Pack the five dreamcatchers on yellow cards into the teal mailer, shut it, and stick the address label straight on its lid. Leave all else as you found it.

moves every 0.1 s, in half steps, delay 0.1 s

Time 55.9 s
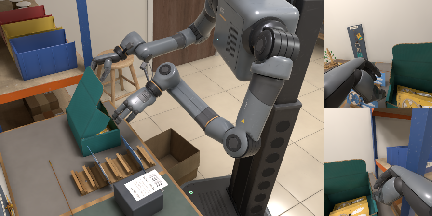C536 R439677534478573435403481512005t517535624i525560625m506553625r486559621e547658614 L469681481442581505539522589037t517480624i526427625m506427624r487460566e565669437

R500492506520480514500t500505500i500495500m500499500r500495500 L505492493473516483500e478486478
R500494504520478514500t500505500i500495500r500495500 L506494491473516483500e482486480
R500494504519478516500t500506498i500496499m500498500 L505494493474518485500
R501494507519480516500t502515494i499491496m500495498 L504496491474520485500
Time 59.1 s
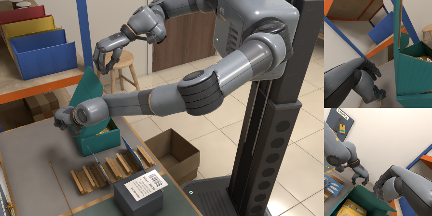C536 R454644499472595485416468455000t517542623i524553625m506551625r487551621e502630604 L425689469479597516576526440037t517480624i526427625m506427624r487460566e526608413

R502498501 L463554550500514500500e472582564
L481566546e479574558
L497558535
L502532518
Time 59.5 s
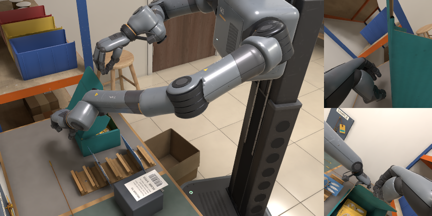C536 R454644499472595485416468455000t517542623i524553625m506551625r487551621e502630604 L419700479481597518571526435037t517480624i526427625m506427624r487460566e520620425

hold
hold
hold
hold
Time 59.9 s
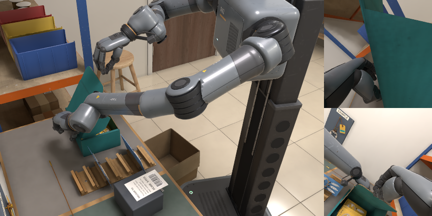C536 R454644499472595485416468455000t517542623i524553625m506551625r487551621e502630604 L420702480481597518571526435037t517480624i526427625m506427624r487460566e519622427

hold
L500498500
R502498501 L502496501
hold
hold
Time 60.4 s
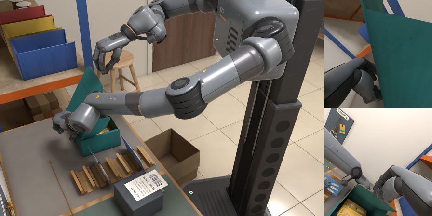C536 R454644499472595485416468455000t517542623i524553625m506551625r487551621e502630604 L420702480481597517571526435037t517480624i526427625m506427624r487460566e519622427

hold
R491512494501502498500 L504498501
R483522489 L510496502501502498500
R483522489 L513496499
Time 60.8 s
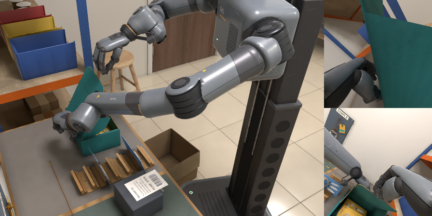C536 R454644499472595485416468455000t517542623i524553625m506551625r487551621e501630604 L420702480481597517571526435037t517480624i526427625m506427624r487460566e519622427

R490518492 L513498499
R493516495
R494512498 L504500501
R498512499
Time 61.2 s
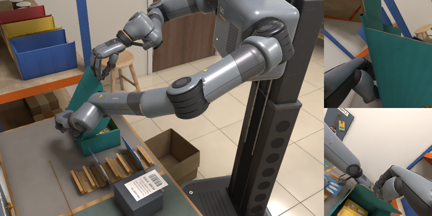C536 R451649497473595486416469456000t517542623i524553625m506551625r487551621e501632602 L422701480481597518571526434036t517480624i526427625m506427624r487460566e520620424

R502518501499500502500
R509524504499500504500 L500500500
R516530509499500504500t501506498i500496499m500496499r500496500
R520538510496500505500
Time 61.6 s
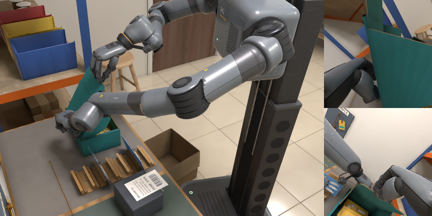C536 R452651497471595485416467456000t517542623i524553625m506551625r487551621e503634603 L423701481481597518571526434036t516480624i526427625m506427624r487460566e520620424

R519544512495500507500
R519548512494500509500 Lt502500500
R517552511494502510500 Lt504501500
R517558511492502514500e541530521
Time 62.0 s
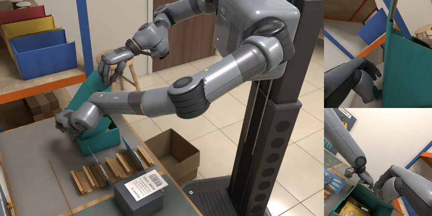C536 R457657500465592482419461457000t516541624i524552625m506549625r487547621e509638607 L422701480481597518570526434035t514478623i526427625m506427624r487460566e520620424

R515560510492500514500 Lt506502500
R507546505496500509500 Lt507503500
R496528500 Lt507504501
Lt508505501
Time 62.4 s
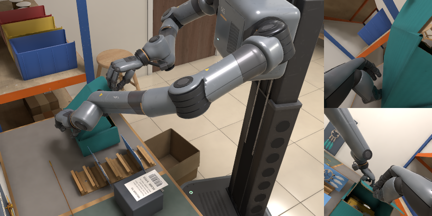C536 R461665502457587478423451459000t516539624i524551624m506549625r487547621e517643611 L422700480481597517570526434033t513476623i526427625m506427624r487460566e520620424

Lt509506501
Lt509506501
hold
hold
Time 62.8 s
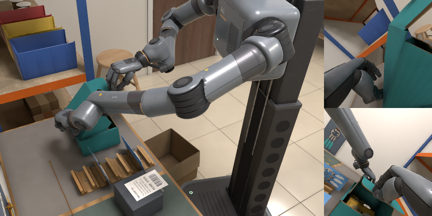C536 R461667502457587478423451459000t516540624i524551624m506549625r487547621e517644611 L422700480481597518570526434035t518479623i526427625m506427624r487460566e520620424

hold
hold
Lt501503501
R494506498
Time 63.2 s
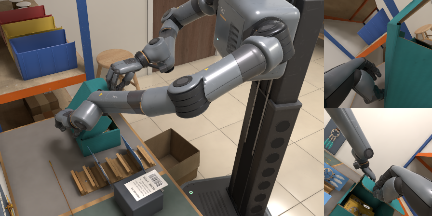C536 R461667502457587478423451459000t516540624i524551624m506549625r487547621e517644611 L422700480482597518571525434037t520480623i526427625m506427624r487460566e520619424

R499524502496500505500 Lt500503501
R506548507494498510500
R504556506493498512500t501507498i500498499m500501499r500504500 Lt500502500
R496550500493500512500 Lt500502500
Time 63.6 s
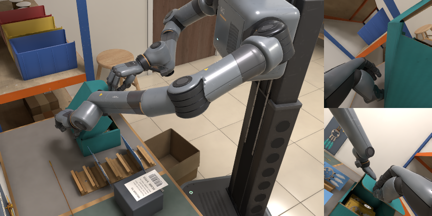C536 R462671502454585476425448460000t517541624i524552625m506549624r487547621e520646612 L422700480482597518571525434038t519481624i526427625m506427624r487460566e520620424

R489546496494500510500t501510497i500496498m500497499r500499500e516520491 Lt500501500
R486546492495500507500i500495498 Lt500501500
R484542491t501511496i500494498 Lt500501500
R484538491t501508497i500496499m500499499r500503500
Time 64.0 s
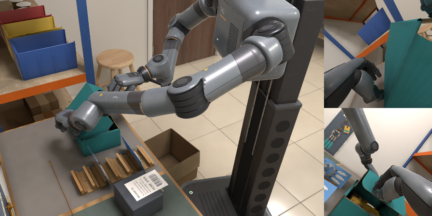C536 R460681502448580472429441462000t516542623i524552624m506549625r487548621e525651611 L422701481482597518571526434037t517481624i526427625m506427624r487460566e520620424

R485534494
R489534496t502509497i500496498 Lt500500499
R493524497t502512496i500494497m500498498
Rt502513495i499493497m500497498
